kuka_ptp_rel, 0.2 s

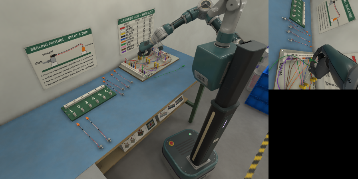R joints 119 1 -116 97 76 -37 32, 507 216 979, 35 -12 -93, 30 95 -1, 0, tips 20 36 106, 19 55 108, 7 45 63, -10 43 56, -22 42 51. Torso joints 642. Base. Camera -474 776 1608, 68 -33 -65, -45 -90 -1

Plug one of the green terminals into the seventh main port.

PTP_REL {A1 0.01, A2 0.09, A3 -0.04, A4 0.09, A5 -0.22, A6 0.01, A7 0.10}
SET_base({forward 0.2, left -0.9, turn_left 0.02})
